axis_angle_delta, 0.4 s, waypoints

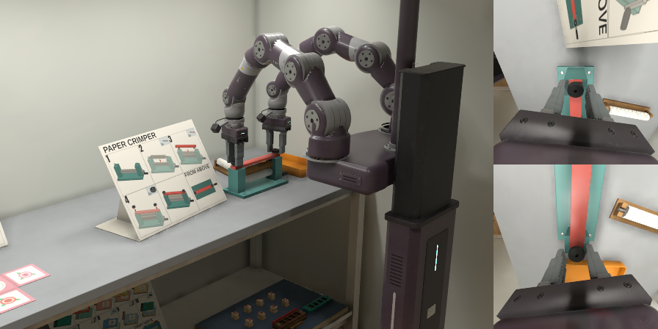R 518 -113 123, 0 1 -100, 97 24 0, 39. L 519 97 124, 0 -1 -100, 98 -19 0, 39. Base. Camera -997 1594 777, 67 -68 -30, -72 -70 0

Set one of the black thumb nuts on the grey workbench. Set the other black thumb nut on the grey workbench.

right position: 0.1 -0.1 0.0; rotation: 0.00 0.01 -1.00 34.5
left position: 0.0 0.1 0.0; rotation: 0.00 -0.01 -1.00 34.5
base: 0.0 0.0 0.0
